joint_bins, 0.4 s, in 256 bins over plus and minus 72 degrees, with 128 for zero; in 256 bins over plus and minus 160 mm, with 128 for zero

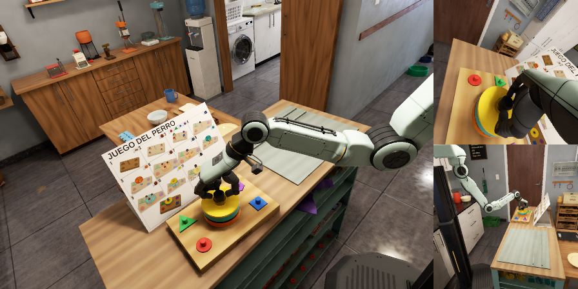R joints -19 21 89 5 -74 -9, 670 239 1011, 0 -1 -100, 89 46 0, 21, tips 22 28 129, 22 85 130, 8 52 89, -13 48 79. Torso joints 809. Base. Camera 388 665 1590, 42 -69 -59, -89 -43 -13

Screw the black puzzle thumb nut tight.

137 138 112 161 117 70 47 128 128 128 128 128 128 128 128 128 128 128 128 128 128 128 128
